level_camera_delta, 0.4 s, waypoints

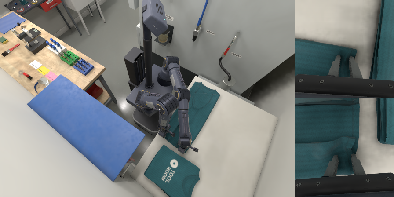R 114 1177 210, 17 98 -13, -57 -1 -82, 32. L 255 1176 94, 17 98 -12, -57 0 -82, 21. Base. Camera 2055, -3 91 42, 100 3 0

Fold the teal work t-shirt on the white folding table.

R504502505501500499485 L503502505500500500488 B500500500
